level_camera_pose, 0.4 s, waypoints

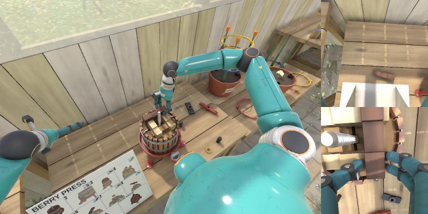R -2 608 514, -18 98 -10, -54 -2 84, 37, tips 0 -28 145, 12 27 147, -12 27 146. L -406 492 286, -35 76 54, 84 0 55, 126, tips 0 103 126, 12 -101 129, -12 -102 129. Base. Camera 905, -1 75 66, 100 1 0
R500652378482598490446498584037t500500500i500500500m500500500 L398623321465576554584500555126t500500500i500500500m500500500 B500500500

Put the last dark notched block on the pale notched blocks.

R512646384465593488462498593038 Li500499499
